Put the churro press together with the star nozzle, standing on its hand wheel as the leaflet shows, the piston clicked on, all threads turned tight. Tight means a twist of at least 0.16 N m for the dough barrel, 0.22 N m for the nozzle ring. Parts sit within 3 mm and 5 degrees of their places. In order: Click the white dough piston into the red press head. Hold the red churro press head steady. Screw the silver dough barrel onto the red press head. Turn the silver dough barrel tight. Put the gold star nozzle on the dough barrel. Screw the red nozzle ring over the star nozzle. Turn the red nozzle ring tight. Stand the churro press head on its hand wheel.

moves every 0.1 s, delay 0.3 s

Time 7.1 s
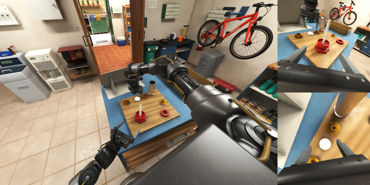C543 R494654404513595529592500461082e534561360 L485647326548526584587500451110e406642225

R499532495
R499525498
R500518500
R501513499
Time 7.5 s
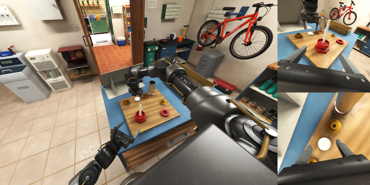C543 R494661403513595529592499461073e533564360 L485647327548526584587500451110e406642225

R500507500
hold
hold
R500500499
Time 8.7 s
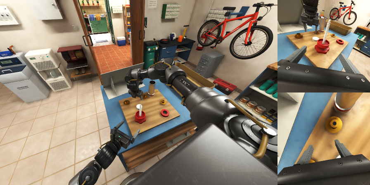C543 R495661401513595529592500460072e533567360 L485647326548526584587500451110e406642225

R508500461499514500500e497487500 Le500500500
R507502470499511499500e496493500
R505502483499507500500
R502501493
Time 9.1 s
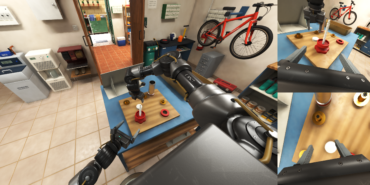C543 R498654386516595526583501445072e538558361 L485647327548526584587500451110e405642225

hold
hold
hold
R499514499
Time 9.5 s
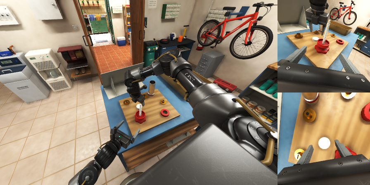C543 R499654380518595524579501438072e537556361 L485646327548526584587500451110e405642225

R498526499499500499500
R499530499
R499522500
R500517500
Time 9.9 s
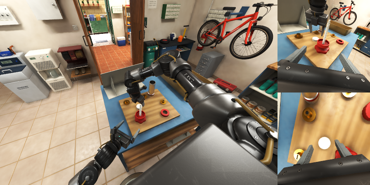C543 R499657380518595524579500438072e537557361 L485646327548526584587500451110e406642225

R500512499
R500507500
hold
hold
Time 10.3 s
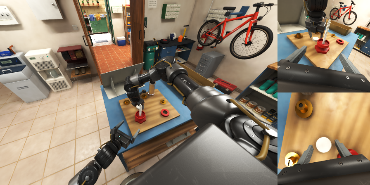C543 R499666380519595523579499438072e534564360 L485646326548526584587500451110e406642225

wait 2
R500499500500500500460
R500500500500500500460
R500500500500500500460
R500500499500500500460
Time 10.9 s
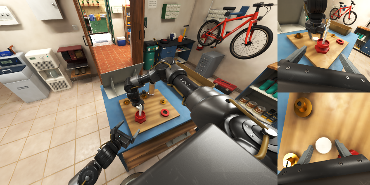C543 R499667380519595523579499438072e534566360 L485646327548526584587500451110e406642225

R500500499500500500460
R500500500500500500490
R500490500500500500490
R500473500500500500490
